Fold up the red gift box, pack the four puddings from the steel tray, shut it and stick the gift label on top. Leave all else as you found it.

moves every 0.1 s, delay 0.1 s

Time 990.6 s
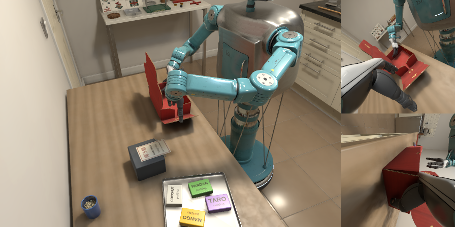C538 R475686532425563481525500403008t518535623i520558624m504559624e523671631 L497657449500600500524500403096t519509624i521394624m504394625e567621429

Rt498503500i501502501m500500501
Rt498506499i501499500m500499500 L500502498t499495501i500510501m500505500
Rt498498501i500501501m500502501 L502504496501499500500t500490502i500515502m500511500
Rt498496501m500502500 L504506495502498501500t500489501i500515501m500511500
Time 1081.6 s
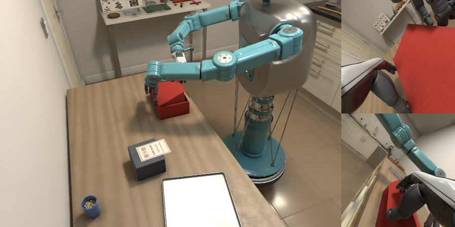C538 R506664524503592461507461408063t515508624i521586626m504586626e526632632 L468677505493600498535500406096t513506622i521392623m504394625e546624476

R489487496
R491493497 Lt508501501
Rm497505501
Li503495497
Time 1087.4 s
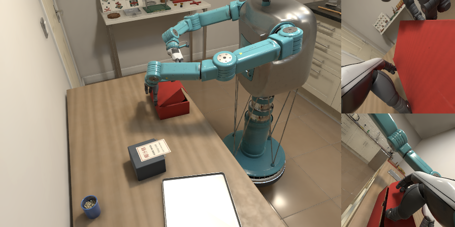C538 R503659524506591458514458410064t515508624i521586626m504586625e526631628 L468677505494600498535500406096t513507623i521392623m504394625e546624476

R496502499493492498500t500497500i500502499m498507500 Li502495497
R496500499492493497500t499496500i500502500 Li502495497
R496499500491494497500t498495500i500503500m499504500 Li502496497
R496498501490495497500t496496500m500502500 L500501501i501496497
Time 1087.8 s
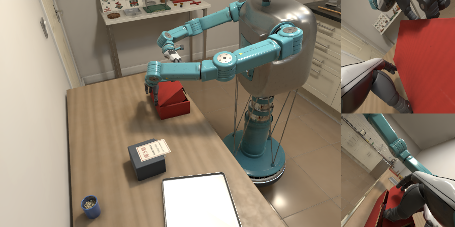C538 R501660523514585450523448418072t518504624i521589625m502593626e527637624 L468677505494600498535500406096t515508623i522392623m504394625e546624476

R496498500490499498500t495495500i500503500m501500500
R496499500492504498500t495494500i500504500m502500500
R495499499495508499500t495495500 Li500496497
R496499498498510499500t494495499i500504500m501501499
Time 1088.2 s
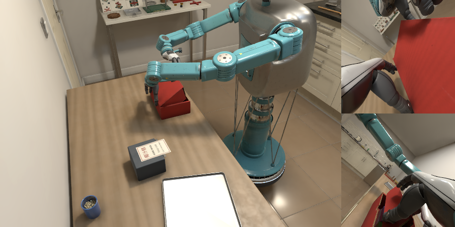C538 R500659523517579441522439424079t517499625i521592626m503595626e529642623 L468677505494600498535500406096t516508623i522392623m504394625e546624476

R496499497500511500500t494496499e499498513 Lt503499500
R496500497502512501500t494496499i500503500m500503500 Lt502499500i500496497
R496500496505512502500
R496500495506512501500t495496499i500503500m500504500
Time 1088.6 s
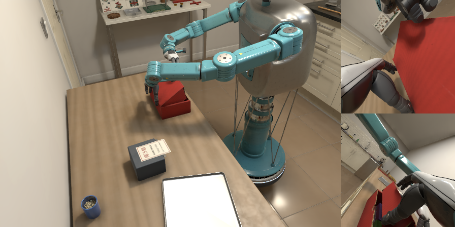C538 R498659522506579440508439421088t516494624i522597626m504597625e529642628 L468677505494600498535500406096t517508623i521392623m504394625e546624476

R496501494507511501500t495497499
R497501495508509501500
R498501497506506501500t496501500
Rt496502500
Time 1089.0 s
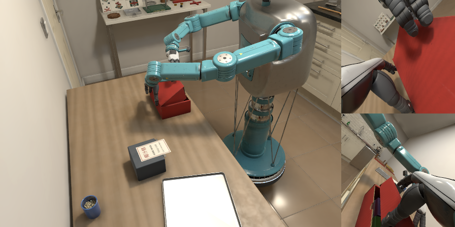C538 R497659520498585447497447415094t515490624i522599626m504599625e527634630 L468677505494600498535500406096t518508623i521392623m504394625e546624476

Rt496503500 Lt501499500
Rt496503500
Rt497504501
R499500500500499500500 Lt500499500
Rt497505501
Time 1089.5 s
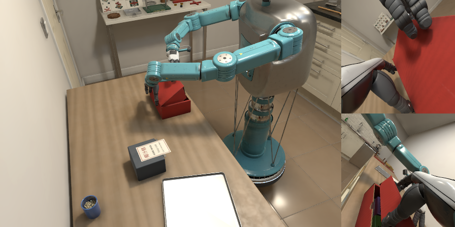C538 R497659520496586449494449414093t514491624i522599626m504600625e526631631 L468677505494600498535500406096t518507622i521392623m504394625e546624476

R500500499
Rt497505501
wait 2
Rt498505501 Li501496498
Rt498506500 Lt500500501
hold
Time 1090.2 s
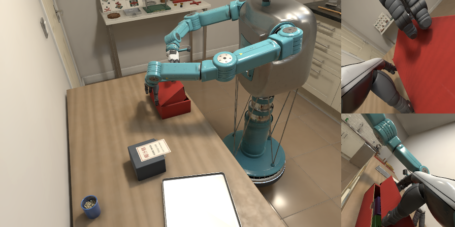C538 R497659520497586450494450414092t514493624i522599626m504600625e526631631 L468677505494600498535500406096t517507622i521392623m504394625e546625476

hold
Rt498505501 Lt500499500i502496498
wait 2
Lt499503500
Lt499504500
hold
Lt499502500
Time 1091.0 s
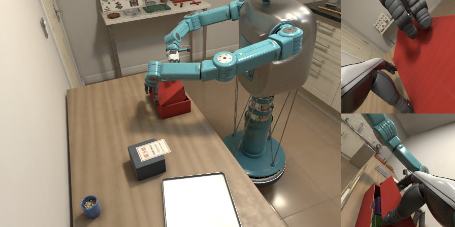C538 R497659520497586450495450414090t515494624i522599626m504600625e526631631 L468677506494600498536500407096t516511623i521393624m504394625e546625476

Lt499502500
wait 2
R501502499502497500500t499505501i500499500m500498500
R502504499504494500500t500504501m500499500 Li502495497
R505508500502496500500t500508501i499496501m500497500 Li502495497
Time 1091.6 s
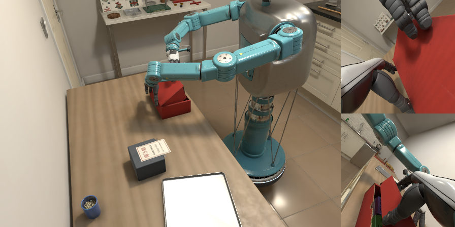C538 R497659520497587451495451413089t515495624i522599626m504599625e526631630 L468677506494600498536500407096t515512623i521393624m504394625e546625476

R507511501499499500500t499500500i500499500m500499500 Li502495497
R507513502498499500500t499500500 Li501496497
R505512502498496500500t499501499i500502499m500499500
R504510501502495500500t499507501i500497501m500497500 Li501496498
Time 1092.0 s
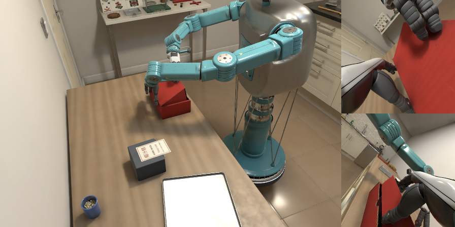C538 R499663521499587451498451413087t516496625i521598626m504597625e527634630 L468677505494600498536500407096t515512623i521392623m504394625e546625476

R504507500506495500500
R506506499511499501500t498507501i500494501m500497500
R507506499513504501500e492471494
R508508501512507501500
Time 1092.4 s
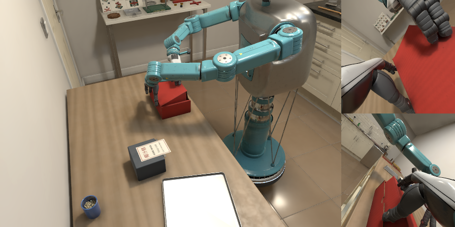C538 R500666521501590456502456410081t517500625i520598626m504595625e526633628 L468677506494600498536500407096t515512623i521392623m504394625e546625476

R508510503509508500500t500504500i501496500m500498500
R507513503505506500500t500495499i501500499m500501500
R505515502501504500500m500502500 L500497500
R504517502499502500500 L497483498
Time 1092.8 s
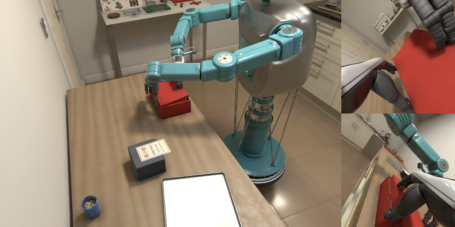C538 R503670522497595470493470405074t515504625i521595626m504593625e524623628 L468677506494600498535500406096t515512623i521392623m504394625e546625476

R503516501 L496467495t500498501i500501500m500503500
R501513500499500500500 L502459487500498499500t500492501i499509501m500509500
R500508500 L511461479501495497500t500488501i499513501m500512500
R500493501 L519466471502493496500t500487501i500512501m500512500
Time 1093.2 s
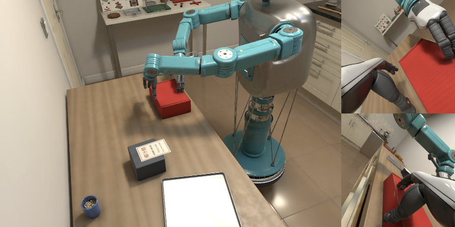C538 R504676523496595468491468406081t515499624i521595625m504596625e525627629 L468666503494600498536500407096t515510624i521396625m504397625e546619475

R499479504501499500500t500502500i500495501m501496501e498486504 L526471468502492496500i500512500m500512500e525488458
R495468515502497500500t500508500i500490500m500491500e499482513 L535478470502491497500t500495499i500513500m500512500e535492451
R491466527502496500500t500512500i500487500m500488500e501484522 L542484475501490498500t500497498i500511500m500512500e543496449
R486469535502499499500t500511500i500489500m500488500e502485528 L547491480501490499500t500492499i500512500m500512500e548500453
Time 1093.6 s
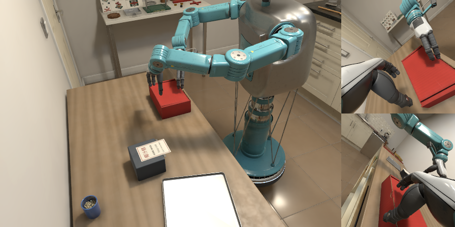C538 R504670525497595469492469405075t515501625i521590626m504592625e525623632 L478654490499600500547500412069t515496625i521413625m504413625e556614457

R481474538503503499500t500511500i500488500m500488500 L549495483501490499500t500490500i500511500m500512500
R477477538504508499500t500510500i500488500m500488500 L551496485501490499500t500489500i500505500m500505500
R475480538504510499500t500510500i500488500m500488500 L548496486500491500500t500489500i500505500m500505500
R474481538503512500500t500509500i500495500m500495500 L530498492500495500500t500499500m500501500
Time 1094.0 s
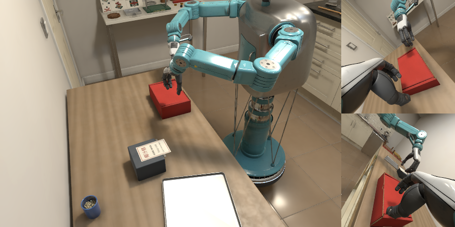C538 R497658541497596473488473404046t515515625i521575625m504577625e527617643 L497651481500600500560500420046t515487625i521426625m504426625e576614438

R473482539503512500500t500508500i500496500m500495500 L511500497t500491498i500510498m500506499
R472482539503512499500t500505499i500495499m500497499e508484521 Lt500497500i500501500m500501500
R474483536503511499500t500501500i500498500m500498500 L499500500500500499500t500499500i500499500
R484489522503507500500t500503500i500498500m500499500 Lt500492499i500503500m500502500
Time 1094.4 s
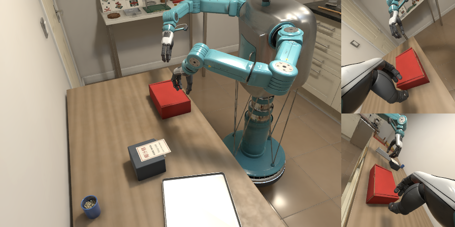C538 R487651558494597478472477407028t515525624i521567625m504569625e531611654 L505650479500600500563500423032t515479624i521433624m504430625e584614434

Rt501512497i500494498m500497499 Lt500499500i500498500m500499500
Rt500503500i500499500m500499500
R500501499500500500500t500498500i500503500
R501500500 L500500501
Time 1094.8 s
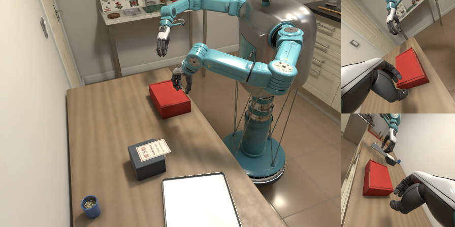C538 R483648564493598481466479408019t516531623i521563624m504567625e532609656 L505650479500600500564500423030t515476624i521431625m504430625e583614434

Ri500503501
R500500500
hold
hold
hold
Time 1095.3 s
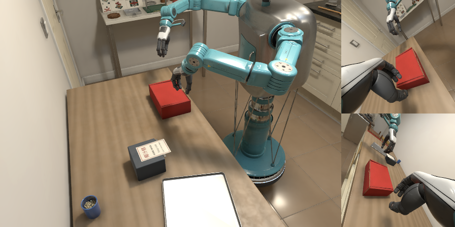C538 R483648564493598481466479408026t515526624i521568626m504567625e532609656 L505650479500600500563500423034t515478624i521428625m504428625e583614434

hold
R500499500 B499501505
B496502519
R500499499 B492503537
B489505550
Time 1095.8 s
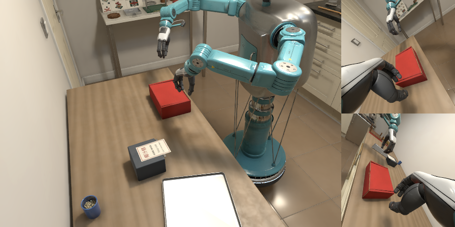C538 R483648561493598480468479408026t515526624i521568626m504567625e530609654 L507650476501600500565499424035t515478624i521428625m504428625e587614433

B489505553
B490504546
B493503530
hold
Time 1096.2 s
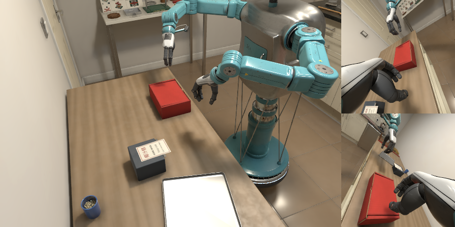C538 R492647536496598480484479404026t515526624i521568626m504567625e523609637 L529650457500600500577500436035t515478624i521428625m504428625e612614427

hold
hold
hold
hold
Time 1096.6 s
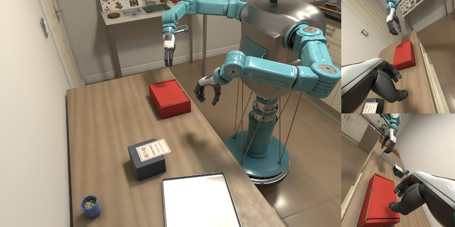C538 R492648536496598480484479403026t515526624i521568626m504567625e522609635 L529650457500600500577500436035t515478624i521428625m504428625e615614427

hold
hold
L491501489501492508500
L482503478502485516500
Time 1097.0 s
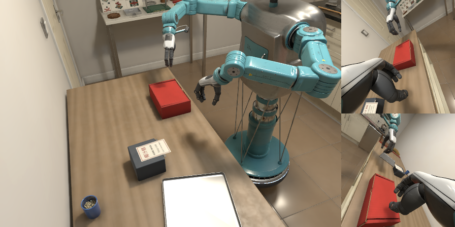C538 R492648536496598480484479403026t515526624i521568626m504567625e522609635 L529650456499600500577501437035t515478624i521428625m504428625e615614427

L478504473502481519500t500493499i500504500m500502500
L477504474502481519500t500499500i500501500
L477504474501481520500t500497500i500502500m500501500
L477504474501480520500t501487497i500508498m500505499
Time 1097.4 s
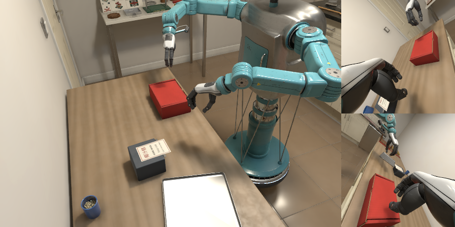C538 R492648535496598480484479403026t515526624i521568626m504567625e522609635 L520652447477597501588521457029t515475624i521431625m504430625e622618426

L477504474502480520500t500500501i500501500m499500500
L476505475502481520500t501491498i500506499m500504499
L476505476502482519500t499506502i500498502m500500501
L476505478501482519500i500498501e492538508
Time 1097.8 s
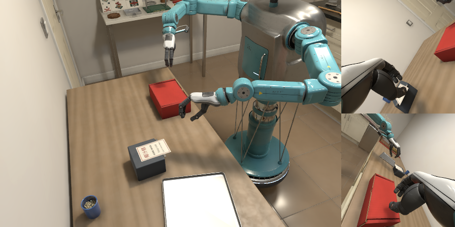C538 R492647535496598480484479403026t515526624i521568626m504567625e522609635 L509653436451587494587547483022t516470623i521434625m504432625e624622426

L477508479501482520500i500497501e489554515
L478513479502481520500
L484522483502482518500
L491533489502484516500
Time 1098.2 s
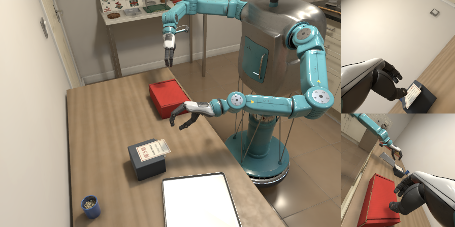C538 R492647535496598480484479403026t515526624i521568626m504567625e523609635 L497656427431570481570571508026t515474625i521432626m504432625e620641431

L498539494501486513500
L501540497501488510500
L502528499500492506500
L501513500
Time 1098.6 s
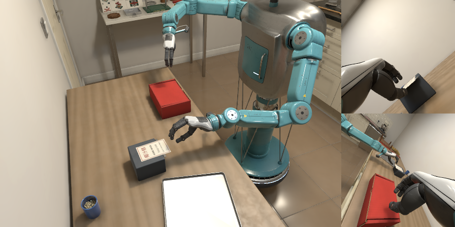C538 R492648535496598480484479403026t515526624i521568626m504567625e523609635 L495671425424558471555581521027t515474625i521433626m504432625e617668451

hold
hold
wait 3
L500500501
hold
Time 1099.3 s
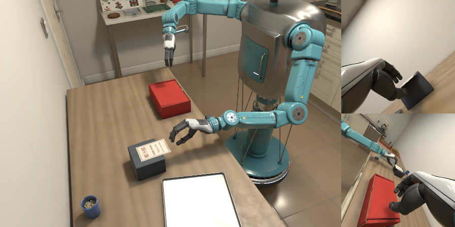C538 R492648535496598480484479403026t515526624i521568626m504567625e523609635 L495672425424557469553582521027t515474625i521433626m504432625e616672456

hold
hold
L491503496
L482506492500501500500
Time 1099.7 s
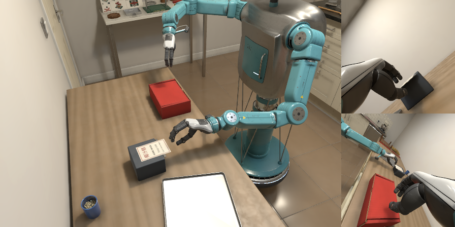C538 R492648535496598480484479403026t515526624i521568626m504567625e523609635 L495672425424557469553582521027t515474625i521433626m504432625e616672456

L478504491
L481501492t500495500i500504500m500503500
L486499493t500493500i500506500m500505500
L490500495i500506500m500505500
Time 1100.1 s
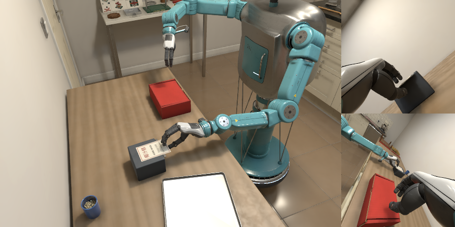C538 R492648535496598480484479403026t515526624i521568626m504567625e523609635 L487674421424557470553582521023t515472625i521434626m504434626e607670458

L494500498t500494500i500506500m500506500
Lt500495500i500506500m500506500
L500500500t500495500i500506500m500506500
Lt500495500i500507500m500506500
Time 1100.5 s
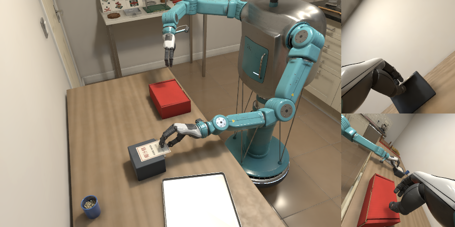C538 R492647535496598480484479403026t515526624i521568626m504567625e523609635 L485674421424557470553582521008t515465625i521442626m504441626e604668459

Lt500494500i500507500m500506500
Lt500494499i500502499m500503499
Lt500495498i500505498
Lt501491497i499507497m500503498
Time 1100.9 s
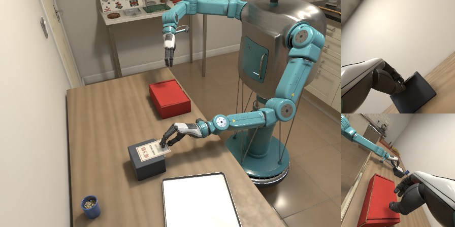C538 R492647536496598480484479403026t515526624i521568626m504567625e523609635 L485673421424557470553582521003t515463626i521445627m504444627e604668459

Lt501489496i499511496m500505497
R492501501502498500500t500496500i500504499m500504500 L501498500i499510496
R477504503506495500500 L502493501t501492497
R465506505509493500500i500503500 L503485501i499510496
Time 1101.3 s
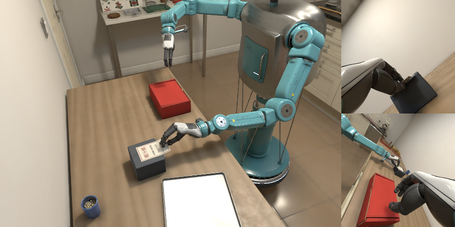C538 R490648536497598482486481403030t515525624i521569625m504569625e522609634 L485673421424557470553582521000t515459624i521445626m504445625e604668459

R463507506510492500500 L505476502
R464507506509491500500m500501500 L505469502i499507497
R463507505510491500500 L502466501i499506498e507482477
R470505504508494500500 L501463500e505478476
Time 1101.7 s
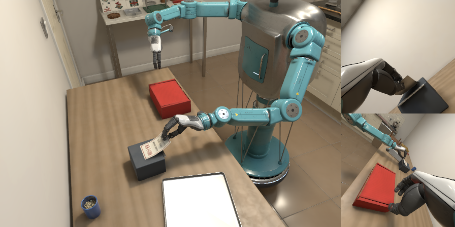C538 R475651540500600495498495400034t515523624i521571625m504571625e520610621 L487662421424557470553582521000t515459624i521448625m504446624e607665452

R485502502 L501458500e502475477
R496500502501499501500 L501464513e501484487
L500481535500501500500e500501501
L499497551e498514513
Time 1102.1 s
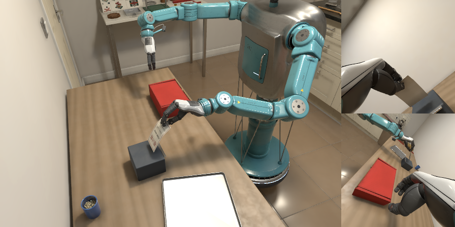C538 R469652541500600500503500400034t515522624i521571625m504572625e519610610 L487648425424557470554582521000t515459624i521448625m504446624e607656444

L500501556e496519518
L501500556500501501500e493518519
L500501556e491517521
L499501556500501500500
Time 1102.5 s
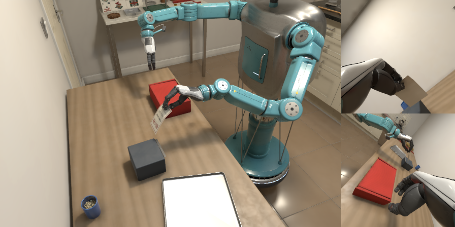C538 R469652541500600500503500400034t515522624i521571625m504572625e519610610 L488648445423557471553582520000t515459624i521448625m504446624e606663450

L500500556
L500500556
L500500555500501500500e486512528
L500501556e486510528
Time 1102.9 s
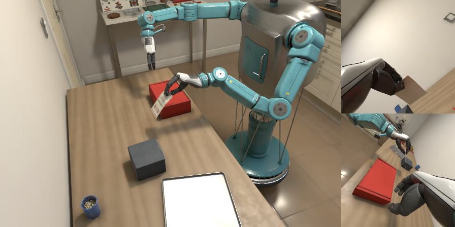C538 R469652541500600500503500400034t515522624i521571625m504572625e519610610 L489648471423557471554582520000t515459624i521448625m504446624e602669462

L500501556500501500500
L500501556e484505527
L500500556500501500500e483500523
L500500555e483500527
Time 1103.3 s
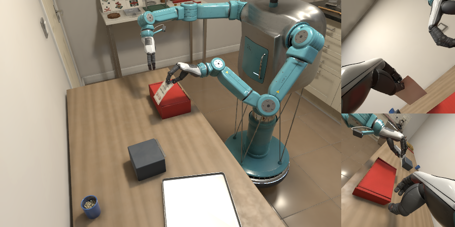C538 R469652541500600500503500400034t515522624i521571625m504572625e519610610 L491648495423557472554582519000t515459624i521448625m504446624e596673474

L500501555e485502534
L500500544e489501529
L500500522
L500500505
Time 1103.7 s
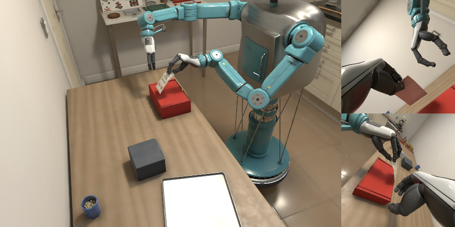C538 R469652541500600500503500400034t515522624i521571625m504572625e519610610 L492648515423557472554582519000t515459624i521448625m504446624e591673486

R500500499
L500500500500501500500
hold
hold
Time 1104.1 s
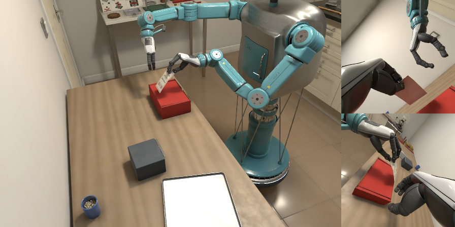C538 R469652541500600500503500400034t515522624i521571625m504572625e519610610 L492648515423557473554582519000t515459624i521448625m504446624e590673487

hold
L500501499t500493497m500502499
R500500501
hold
hold
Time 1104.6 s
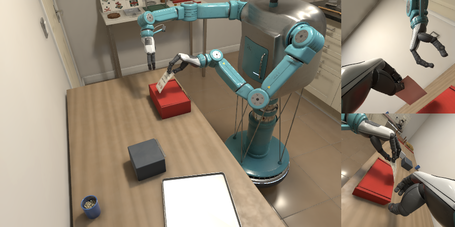C538 R469652541500600500503500400034t515522624i521571625m504572625e519610610 L492648515422557473554582519000t515459623i521448625m504446624e591673487

hold
L500511500
L500522500
L503527501
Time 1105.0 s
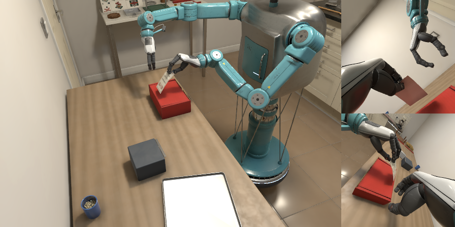C538 R469652541500600500503500400034t515522624i521571625m504572625e519610610 L492649515422557473554582519000t515459623i520448625m504446624e591674487

R502501497 L505524502
R511505481 L507523503
R520510463500498500500 L508521503
R524513454 L509519503e510506497
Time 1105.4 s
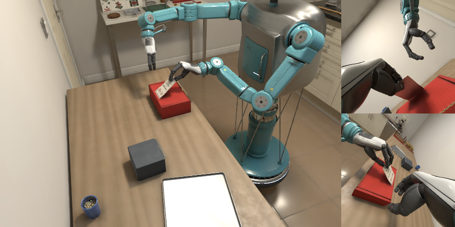C538 R470653538500600500502500400034t515522624i521571625m504572625e519610609 L494660515422557473554582519000t515459623i520448625m504446624e597677487

R525514454500498500500e505503470 L508518502
R525518458500498500500e506505471 L507518503
R523523463500498500500e508509475 L506516503
R518530476 L504511502
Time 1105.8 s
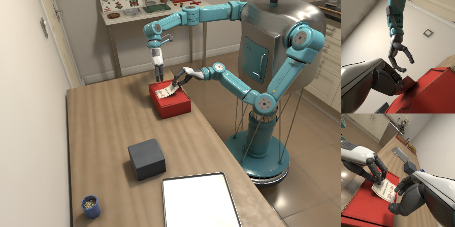C538 R480659519500600500506500400034t515522624i521571625m504572625e521612597 L497668516422557473554582519000t515459623i520448625m504446624e601679486

R512533489
R506529497
R502521500
R500511500
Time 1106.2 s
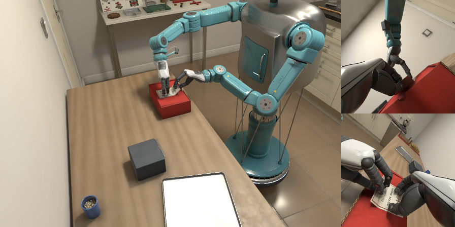C538 R485671512500600501507501400034t515522624i521571625m504572625e522619593 L498671517422557473554582519000t515459623i520448625m504446624e602680486

R500509501i500502500
hold
Rt500500501i500503501
Rm500502502
Rm500503502 Lt500496499i500503499m500501500
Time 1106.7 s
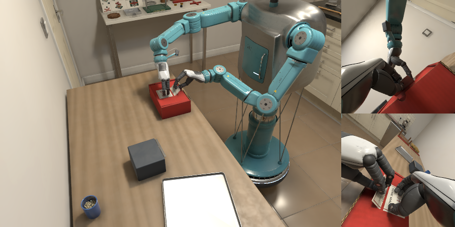C538 R485672512500600500507500400033t515522624i521570625m504570624e522620593 L498671517423557473554582519000t515459623i520448625m504447624e602680486

Ri500504501 Lt500499500i500501500m500501500
Rt500499500 Lt500501500i500499500m500499500
Lt500502500i500498500m500498500
Ri500505500 Lt500502500i500497500m500497500
Rm500504501 Lt500502500i500496500m500496500
